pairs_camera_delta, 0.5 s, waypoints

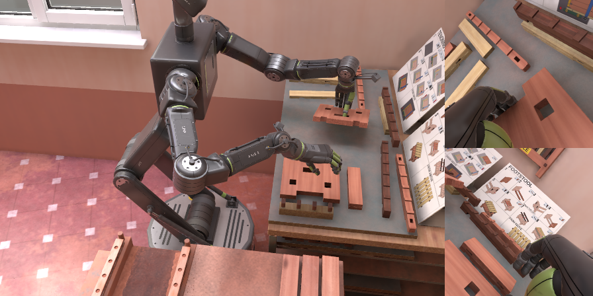R 332 67 1487, 38 67 64, 92 -37 -16, 37, tips 15 21 124, 21 73 126, 4 72 125, -12 73 121, -28 75 109. L 487 -141 1814, -8 93 36, -33 32 -89, 91, tips 15 5 125, 21 -100 125, 4 -101 125, -12 -101 121, -28 -95 107. Base. Camera 1972, -4 -76 -65

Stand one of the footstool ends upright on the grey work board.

R: position x=+0 y=+0 z=+0 thumb thumb_x=+0 thumb_y=-1 thumb_z=+0 middle middle_x=+0 middle_y=+1 middle_z=+0 ring ring_x=+0 ring_y=+0 ring_z=+0 little little_x=+0 little_y=+0 little_z=+0 | L: position x=-33 y=+3 z=-40 rotation rx=-31.3 ry=-10.7 rz=+2.6 grip=-15 thumb thumb_x=+0 thumb_y=-46 thumb_z=-2 index index_x=-1 index_y=+27 index_z=+2 middle middle_x=-1 middle_y=+13 middle_z=+1 ring ring_x=+1 ring_y=+8 ring_z=+1 little little_x=+0 little_y=+0 little_z=+0 | base forward=+0 left=+0 turn_left=+0.0
